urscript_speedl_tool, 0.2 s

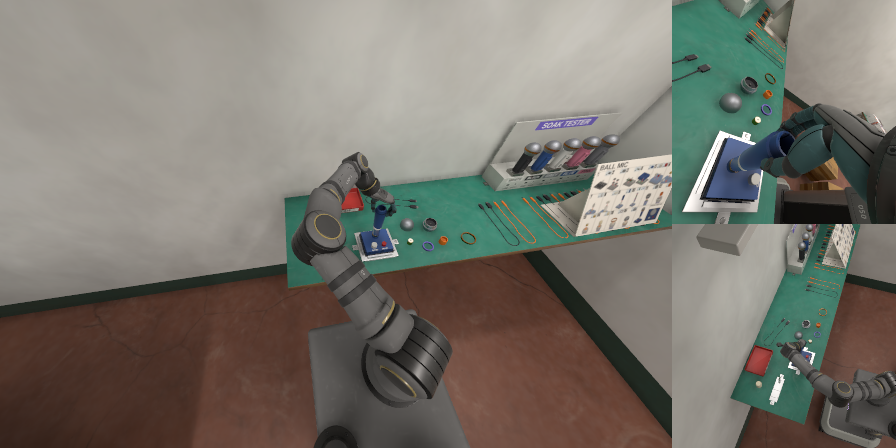R 163 593 536, 1 100 0, 97 -1 -24, 34, tips 16 13 105, 20 60 105, 5 59 105. Base. Camera 1558, 0 78 63, 100 0 0

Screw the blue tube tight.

speedl(in_tool([0.000, 0.000, 0.000, 0.00, 0.00, 0.00]), a=5)
rq_move(131)
set_thumb([0.016, -0.108, 0.021])
set_index([0.006, 0.066, 0.012])
set_middle([-0.002, 0.058, 0.013])
set_base([0.000, 0.000, 0.00])
